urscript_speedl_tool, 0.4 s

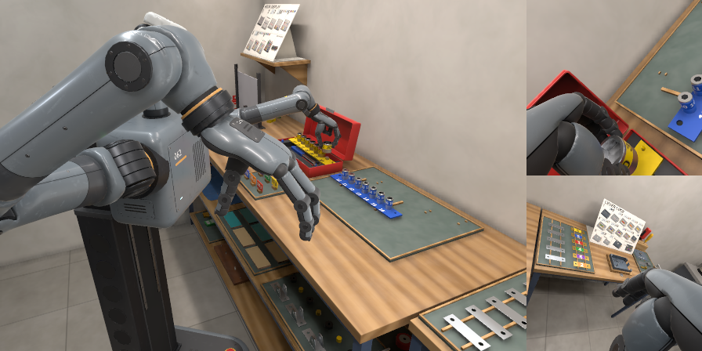R -3 254 429, 0 100 0, 97 0 -25, 96, tips 17 -13 122, 29 106 123, 6 107 125, -18 107 121. L 245 535 1432, 0 100 -2, -100 0 -7, 30, tips 15 -26 123, 26 -72 125, 6 -73 124, -13 -42 57. Base. Camera 1453, -1 42 91, 100 2 0

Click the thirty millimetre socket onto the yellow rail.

speedl(in_tool([0.000, 0.000, 0.000, 0.00, 0.00, 0.00]), a=5) # right
rq_move(0) # right
set_thumb([0.000, 0.000, 0.000]) # right
set_index([0.000, 0.000, 0.000]) # right
set_middle([0.000, 0.000, 0.000]) # right
set_ring([0.000, 0.000, 0.000]) # right
speedl(in_tool([-0.039, -0.016, -0.004, 0.00, 0.00, -0.18]), a=5) # left
rq_move(215) # left
set_thumb([0.000, 0.000, 0.000]) # left
set_index([0.000, 0.000, 0.000]) # left
set_middle([0.000, 0.000, 0.000]) # left
set_ring([0.000, 0.000, 0.000]) # left
set_base([0.000, 0.000, 0.000])
